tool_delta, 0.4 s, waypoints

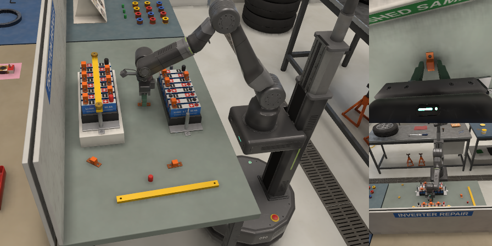R -96 1051 1249, 0 100 0, -13 0 99, 34. Base. Camera 1067, 6 68 73, 100 -8 0

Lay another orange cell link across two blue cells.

R500500507500500500466 B500500500
